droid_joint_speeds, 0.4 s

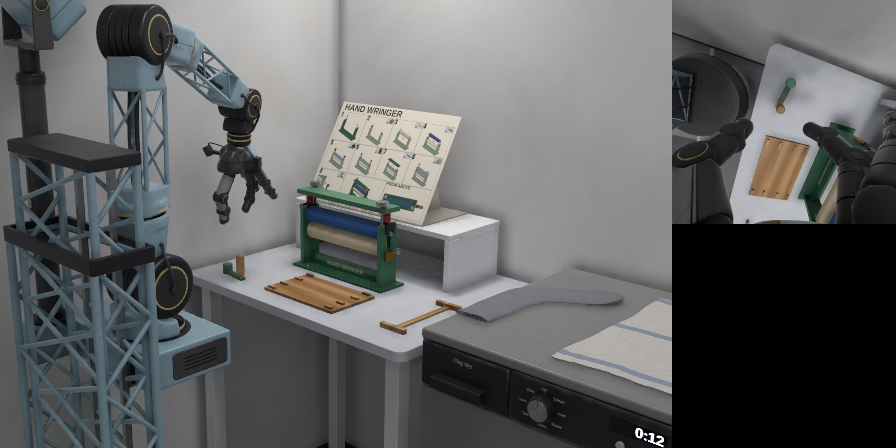R joints -5 -4 17 123 9 55 4, 475 214 191, 6 14 -99, 97 24 9, 68, tips 0 -54 176, 30 124 157, 0 37 178, -30 120 161. Torso joints 288. Camera -938 -1503 754, 69 67 -26, 70 -72 0

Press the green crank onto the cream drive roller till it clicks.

[-0.11, 0.34, 0.13, 0.16, -0.03, -0.56, 0.91, 0.70, 0.000, 0.032, 0.000, 0.000, 0.000, 0.000, 0.000, -0.004, 0.000, 0.000, 0.000, 0.000, 0.000]
